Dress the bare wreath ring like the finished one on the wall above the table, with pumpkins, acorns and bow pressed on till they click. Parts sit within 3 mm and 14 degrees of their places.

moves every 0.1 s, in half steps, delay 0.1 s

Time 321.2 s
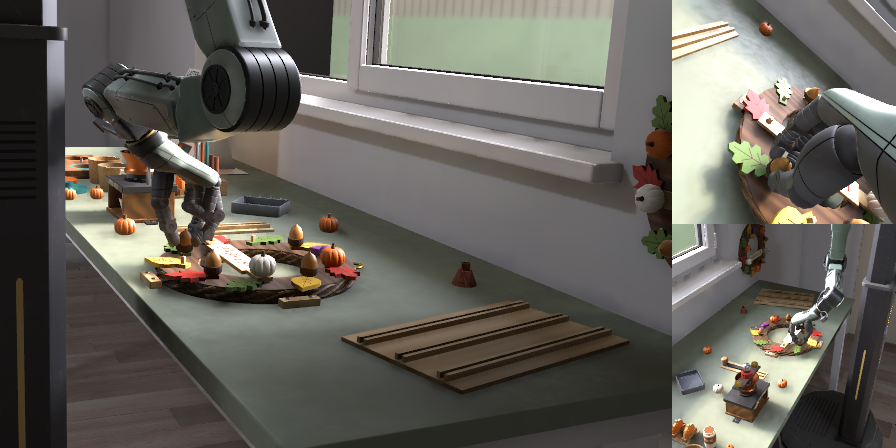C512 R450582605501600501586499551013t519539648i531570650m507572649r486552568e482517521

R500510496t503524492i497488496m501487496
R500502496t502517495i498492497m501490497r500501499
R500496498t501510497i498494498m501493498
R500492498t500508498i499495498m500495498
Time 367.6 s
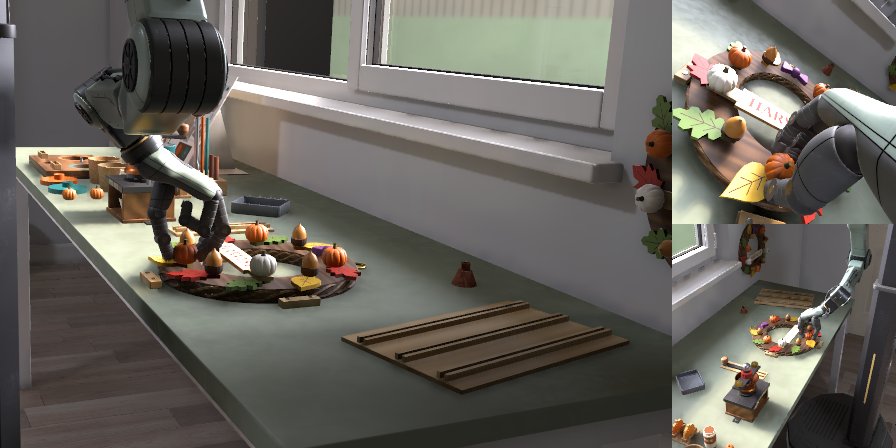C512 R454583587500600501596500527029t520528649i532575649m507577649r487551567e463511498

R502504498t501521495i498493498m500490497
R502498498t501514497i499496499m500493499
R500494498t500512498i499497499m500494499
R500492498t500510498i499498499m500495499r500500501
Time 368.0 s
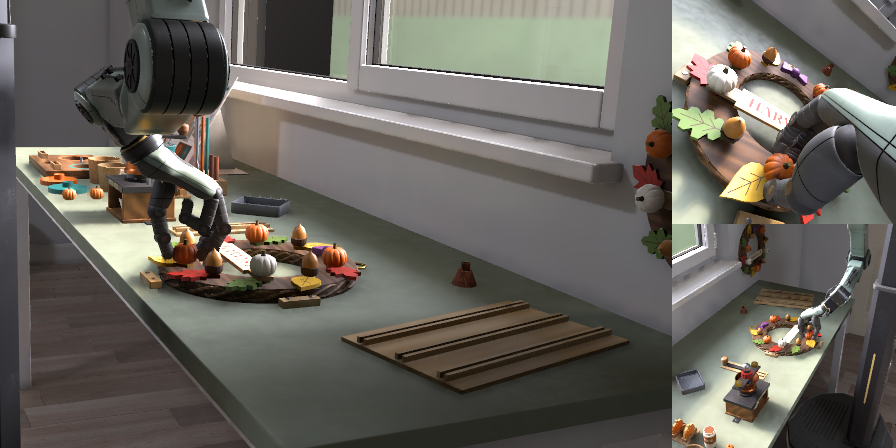C512 R454583587500600500596500527031t520527649i531577650m508578650r487552566e464511499

Rt500508499m500495499r500499502
Rt500507499i500498500r500499503
R500496502t499506499i500499500m500496498r500498503
Rr500498504
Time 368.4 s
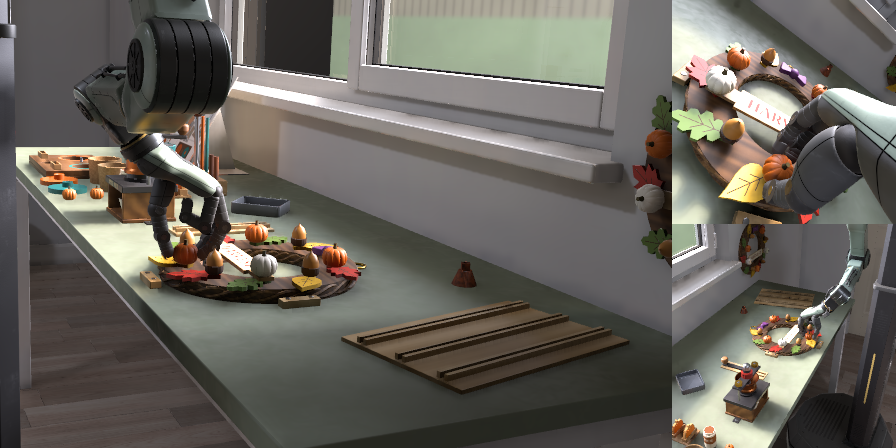C512 R454582587500600500596499527032t520527649i531578650m508578651r487551569e464511499

Rt499506499m500496498r500499504
Rt500504499m500497499r500500502
Rt500501500i500499500m500499500r500500499
Rt500499500i500501500m500501500r500501497
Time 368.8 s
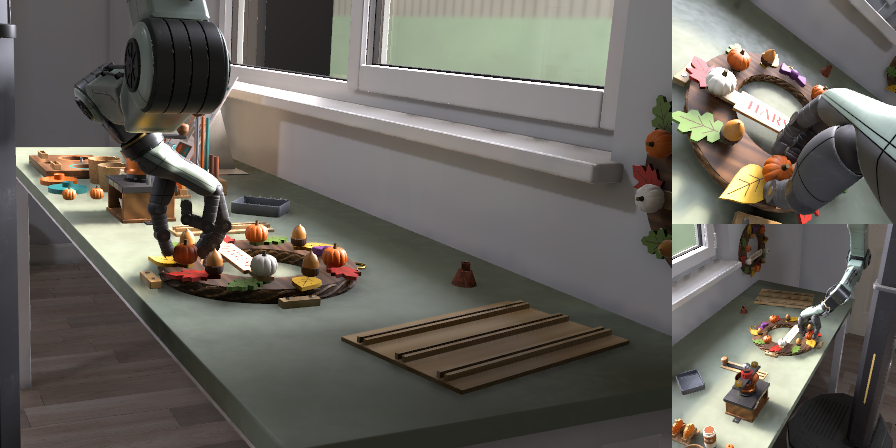C512 R454582587500600500596500527032t520526649i531577650m508578650r487550573e464511498

hold
Rt500499500i500502500m500501500r500500499
Rt500499500i500502500m500501500
Rt500497500i500504500m500503500
Ri500503500
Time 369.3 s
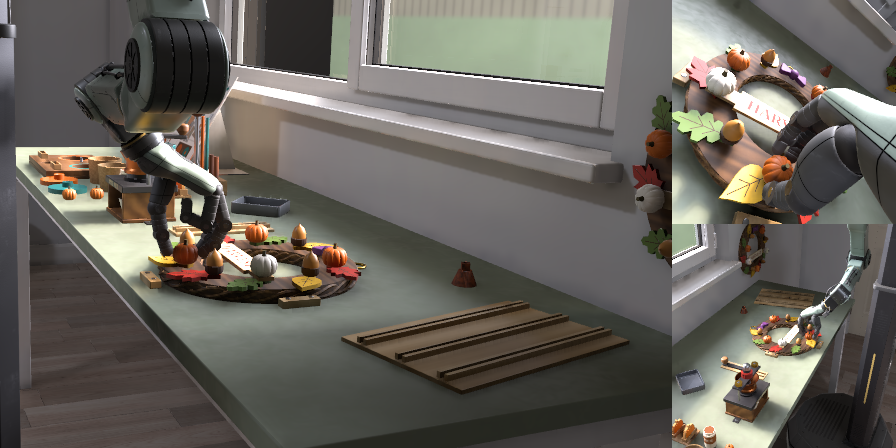C512 R454582587500600500596500527036t520525649i531579650m508580650r487550570e464511498

Rt500499500i500504500m500504500r500499503
Rt500503500r500499506
Rt500505499r500499507
Rm500500499r500499505
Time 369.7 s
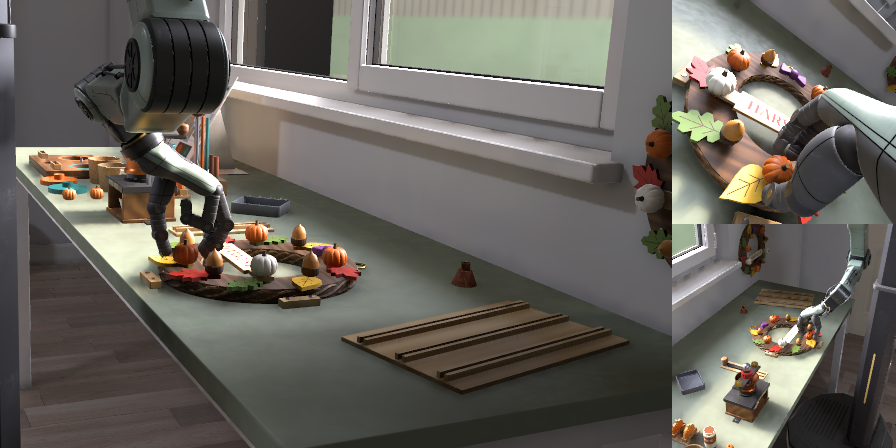C512 R454582587500600500596500527041t520524649i531584650m508584650r487549575e464511498

Rr500500503
Rt500503500r500500502
Rr500500501
R500496500t499500500i500503500m500503500
R500478500t500496500i500507500m500507500
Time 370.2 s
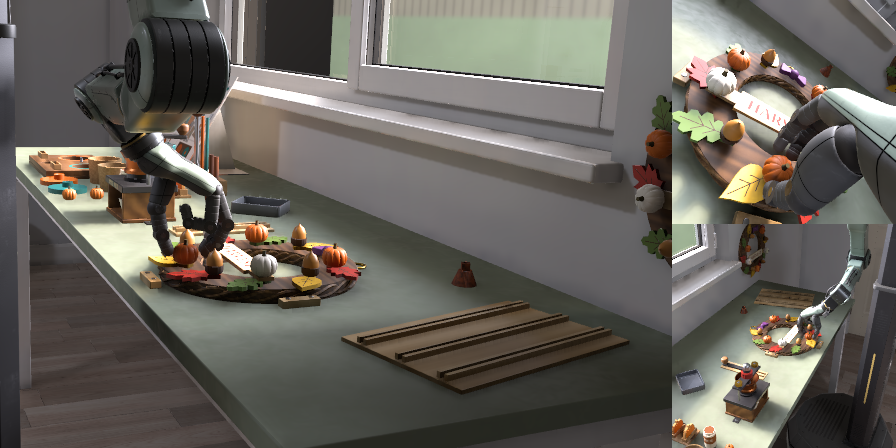C512 R454582587500600500596500527039t520527649i531584650m508584650r487549579e464511499

R500456502t500491500i500509500m500510500r500500501
R496432512500498500500t500488500i500510500m500511500
R491418526498494500500t500488500i500511500m500511500
R481422550498486500500t500489500i500511500m500511500
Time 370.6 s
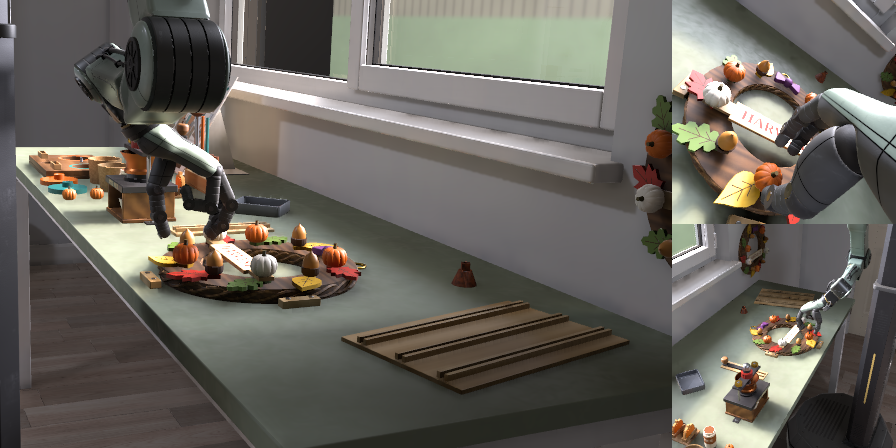C512 R453570589500600500596500529060t519517649i531595650m508596650r487549580e462512499

R476438573500480500500t500492500i500509500m500508500
R472460589500476500500
R472478597500472500500
R477490601500466500500
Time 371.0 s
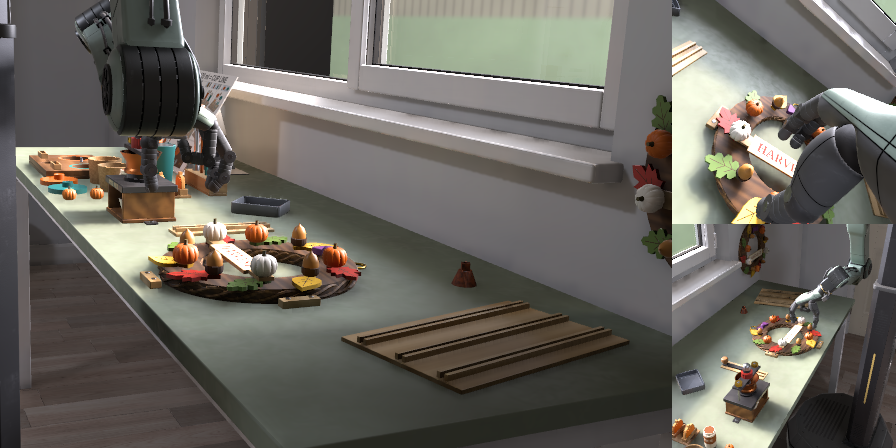C512 R448558606500600500590500544079t519507649i531606650m508605650r487549580e451522513

R482498596500460500500
R490500574502464500500
R495500546502470500500
R499500522502482500500
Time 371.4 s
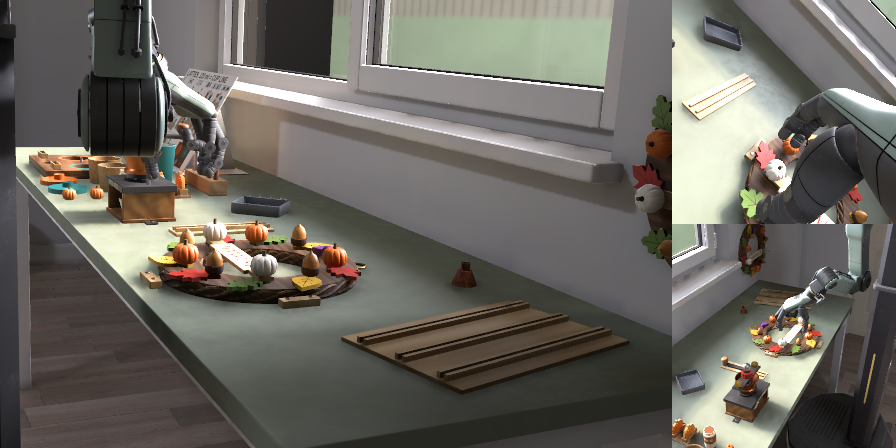C512 R445557624500600499575500566080t519507649i531606650m508605650r487549580e442527522

hold
hold
hold
hold
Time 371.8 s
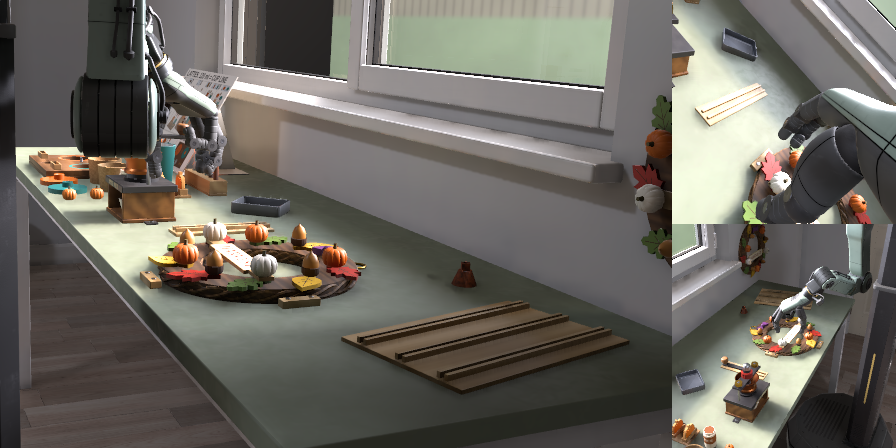C512 R444557626500600500571500570080t519507649i531606650m508605650r487549580e442527522

hold
hold
hold
hold
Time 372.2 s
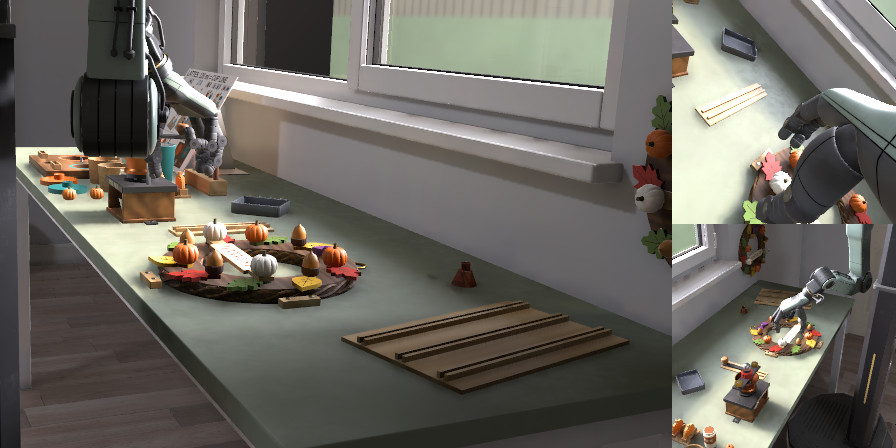C512 R444557626500600500571500570080t519507649i531606650m508605650r487549580e442527522

hold
hold
hold
hold
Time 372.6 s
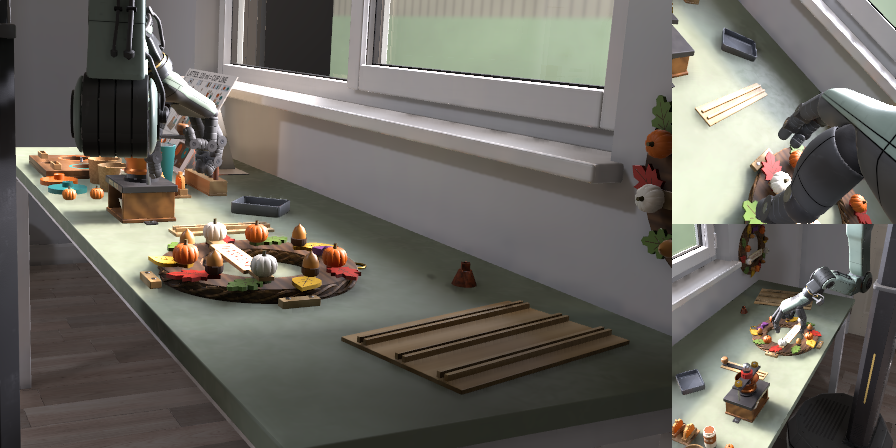C512 R444557626500600500571500570080t519507649i531606650m508605650r487549580e442527522

done
